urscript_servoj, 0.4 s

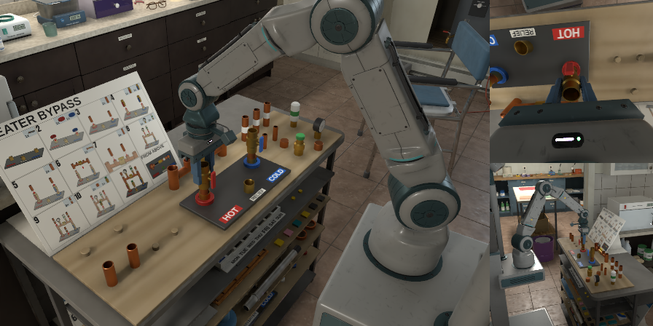R joints -24 26 -19 107 10 49 5, 534 72 102, 0 0 -100, 10 100 0, 33. Torso joints 430. Base. Camera 55 705 696, 41 -71 -58, -86 -51 2
servoj([-0.4134, 0.4482, -0.3281, 1.8699, 0.1803, 0.8492, 0.0948])
rq_move(178)
set_torso([0.430])
set_base([0.000, 0.000, 0.0000])

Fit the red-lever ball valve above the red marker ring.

servoj([-0.4124, 0.4523, -0.3269, 1.8729, 0.1823, 0.8422, 0.0934])
rq_move(150)
set_base([0.000, 0.000, 0.0004])
